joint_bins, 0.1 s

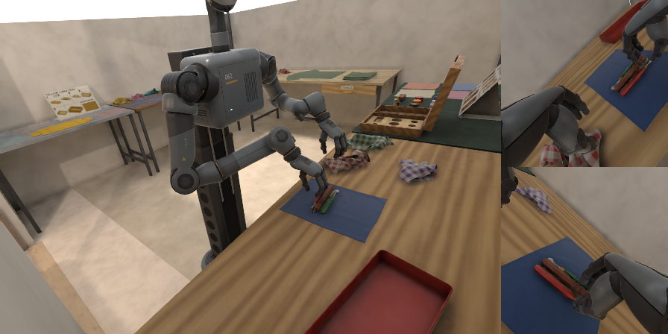R joints 2 23 -56 121 -19 -78 55, 423 -21 867, 7 1 -100, 99 10 7, 28, tips 17 25 124, 26 69 125, 6 69 125, -15 70 121. L joints -21 49 -23 143 13 -65 33, 392 209 903, 0 -1 -100, -97 24 0, 42, tips 17 -17 124, 26 -75 125, 6 -76 125, -15 -76 121. Torso joints 706. Base. Camera 749 -716 1379, -58 66 -47, 78 61 -11

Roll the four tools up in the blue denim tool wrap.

121 135 129 136 129 130 125 75 128 128 128 128 128 128 128 128 128 128 128 128 129 123 117 126 116 127 131 85 128 128 128 128 128 128 128 128 128 128 128 128 128 128 128 128
